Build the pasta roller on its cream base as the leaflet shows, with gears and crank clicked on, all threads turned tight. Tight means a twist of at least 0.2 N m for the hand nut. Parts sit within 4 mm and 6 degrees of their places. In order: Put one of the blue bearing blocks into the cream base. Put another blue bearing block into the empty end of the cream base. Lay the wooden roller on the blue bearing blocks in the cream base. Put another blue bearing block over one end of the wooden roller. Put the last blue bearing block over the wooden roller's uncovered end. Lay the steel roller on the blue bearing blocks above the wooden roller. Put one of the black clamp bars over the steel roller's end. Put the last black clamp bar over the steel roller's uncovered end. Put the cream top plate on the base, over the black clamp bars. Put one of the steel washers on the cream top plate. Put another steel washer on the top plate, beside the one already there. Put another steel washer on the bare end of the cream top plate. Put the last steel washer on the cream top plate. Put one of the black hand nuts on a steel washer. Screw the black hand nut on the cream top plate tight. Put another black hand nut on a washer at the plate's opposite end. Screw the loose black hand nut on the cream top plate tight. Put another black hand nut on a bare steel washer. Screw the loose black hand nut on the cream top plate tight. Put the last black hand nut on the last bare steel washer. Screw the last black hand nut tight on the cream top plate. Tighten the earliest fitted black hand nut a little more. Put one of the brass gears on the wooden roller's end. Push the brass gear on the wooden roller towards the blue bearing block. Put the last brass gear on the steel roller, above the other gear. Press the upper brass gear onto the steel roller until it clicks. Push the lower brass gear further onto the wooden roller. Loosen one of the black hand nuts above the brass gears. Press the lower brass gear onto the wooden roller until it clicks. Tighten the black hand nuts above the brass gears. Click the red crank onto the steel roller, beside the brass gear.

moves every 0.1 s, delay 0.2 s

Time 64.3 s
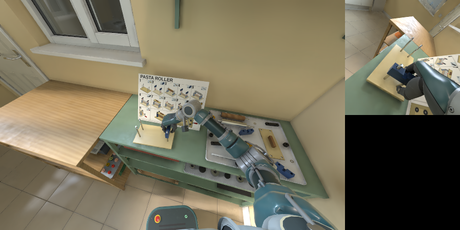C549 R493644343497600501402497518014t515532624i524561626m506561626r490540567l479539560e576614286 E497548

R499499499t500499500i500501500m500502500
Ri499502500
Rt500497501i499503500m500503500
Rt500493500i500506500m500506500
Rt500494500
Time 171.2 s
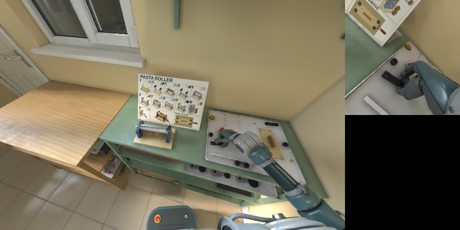C549 R570653329500600500509500600015t515531625i523561625m507561625r490541566l479539559e608608232 E497548

Ri499491498r500500497l501500497
R499498499r500500497
R499489499r500500497l500500498
R496477500500499500500r500500497l500500498
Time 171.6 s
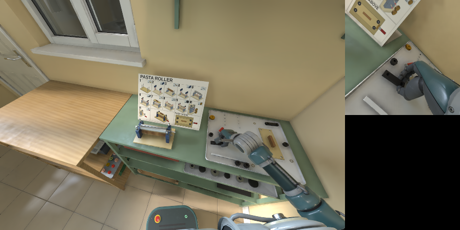C549 R570653329500600500508500600013t515532624i524560625m506560625r490540562l479539556e608608232 E497548

R483467502500497500500
R469463505500495500500r500501498l500501498
R460463507500493500500
R456464507500493500500
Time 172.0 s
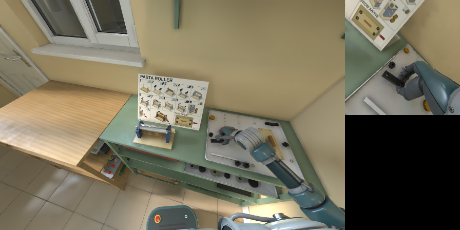C549 R567645330500600500507500600013t515532624i524560625m506560625r491540559l479539553e609606235 E497548

R455464507500492499500r499501499l500501499
R454465508500491500500
R453469508500490500500
R450474509500488500500r500501499l500501499
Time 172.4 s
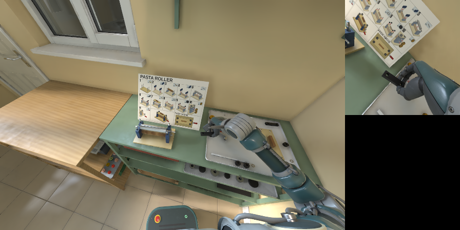C549 R549629333500600500496500600013t515532624i524560625m506560625r490541557l479541552e604609252 E497548

R447481509500484500500
R445487510500481500500
R444494510500479500500
R443498510500478501500
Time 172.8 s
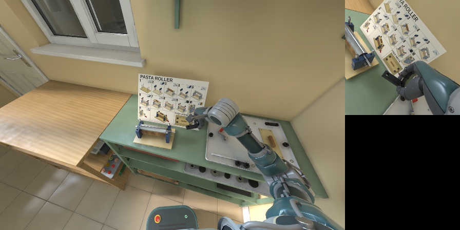C549 R528618337500600500477500597013t515532624i524560625m506560625r490542556l478542551e591612273 E497548

R443501509500477501500
R444501509500477501500
R444502510500477501500
R443502511500477501500
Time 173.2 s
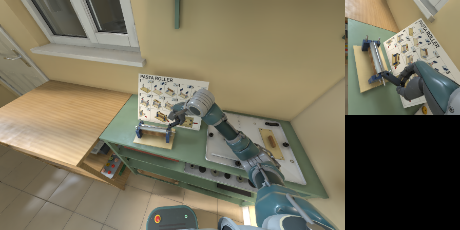C549 R504616341500600499447501585013t515532624i524560625m506560625r490542556l478542551e577613286 E497548

R443501511501477501500
R443501510501477501500
R444501510500477500500
R444502510500477500500
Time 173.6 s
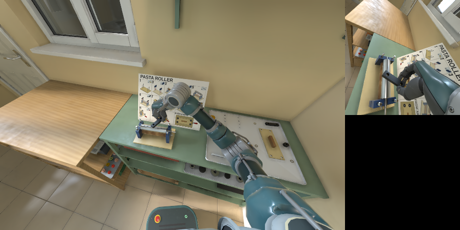C549 R479617345500600499421501562013t515532624i524560625m506560625r490542556l478542551e560610297 E497548

R447502510500478501500
R453504509500480501500
R468508506500487501500
R483512503500493501500
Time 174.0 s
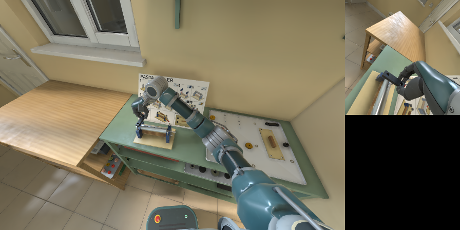C549 R456618349501600499405501531013t515532624i524560625m506560625r490542556l478542551e542603304 E497548

R494509501
hold
hold
hold
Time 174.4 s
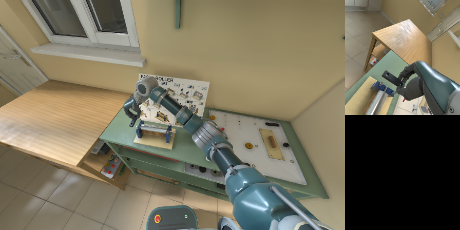C549 R446622351500600499402501518013t515532624i524560625m506560625r490542556l478542551e534601306 E497548

Rt501517495i498491497r500501500
hold
hold
hold
